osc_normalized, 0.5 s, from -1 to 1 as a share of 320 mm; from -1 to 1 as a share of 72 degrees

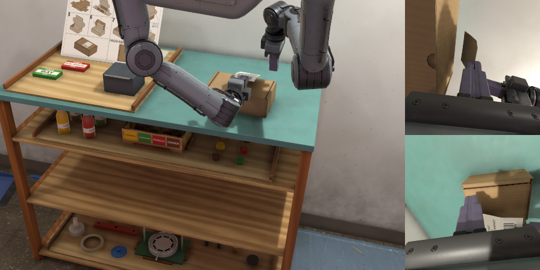R 470 -73 151, 24 2 -97, -97 -6 -24, 0. L 386 5 122, 100 7 0, 0 0 100, 0. Base. Camera -1023 -435 860, 77 32 -55, 40 -92 2

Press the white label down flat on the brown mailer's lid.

[0.033, 0.228, -0.062, 0.000, 0.000, 0.000, 1.00, -0.005, -0.003, -0.081, -0.010, 0.146, -0.004, 1.00, 0.000, 0.000, 0.000]
